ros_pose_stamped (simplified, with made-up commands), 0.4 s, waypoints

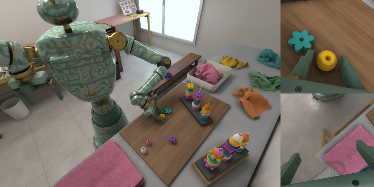R 398 -106 370, 0 0 -100, 0 100 0, 110. L 374 416 32, 33 66 -67, 90 -44 1, 53. Base. Camera 867 227 733, -72 10 -68, 22 97 -9
right_pose: {position: {x: 0.3978, y: -0.1062, z: 0.3696}, orientation: {x: 0.000, y: -1.000, z: 0.001, w: 0.002}}
right_gripper: {position: 0.1100}
left_pose: {position: {x: 0.3737, y: 0.4162, z: 0.0321}, orientation: {x: -0.773, y: -0.488, z: -0.348, w: 0.210}}
left_gripper: {position: 0.0534}
base: {forward: 0.0000, left: 0.0000, turn_left: 0.000}

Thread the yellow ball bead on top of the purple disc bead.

right_pose: {position: {x: 0.3972, y: -0.1068, z: 0.3699}, orientation: {x: 0.000, y: -1.000, z: 0.000, w: 0.000}}
left_pose: {position: {x: 0.3736, y: 0.4162, z: 0.0324}, orientation: {x: -0.773, y: -0.488, z: -0.347, w: 0.209}}
left_gripper: {position: 0.0254}
base: {forward: -0.0001, left: 0.0003, turn_left: 0.000}
